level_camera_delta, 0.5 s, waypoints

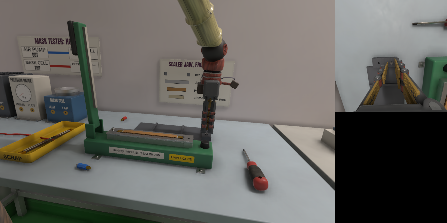R 155 247 642, 0 100 1, -18 1 -98, 22. Base. Camera 296, 1 29 96, 100 -3 0

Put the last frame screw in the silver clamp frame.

R500516501 B500500500
